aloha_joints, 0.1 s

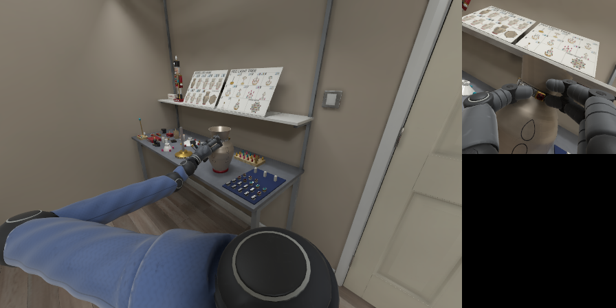R joints 81 -3 102 110 -26 -4 -9, 472 -991 970, -15 -95 28, -89 25 38, 21, tips 0 -23 159, 15 21 160, -15 21 160. Torso joints 432. Base. Head -72 22. Camera 84 -94 1285, 28 -88 -38, -95 -31 0
[1.418, -0.052, 1.773, 1.915, -0.452, -0.068, -0.153, 0.14, 0.000, -0.023, 0.159, 0.015, 0.021, 0.160, -0.015, 0.021, 0.160, 0.432, 0.000, 0.000, 0.000, -1.259, 0.390]

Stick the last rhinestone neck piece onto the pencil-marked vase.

[1.420, -0.051, 1.772, 1.933, -0.450, -0.111, -0.138, 0.14, 0.000, -0.022, 0.159, 0.015, 0.021, 0.160, -0.015, 0.021, 0.160, 0.432, 0.000, 0.000, 0.000, -1.258, 0.390]
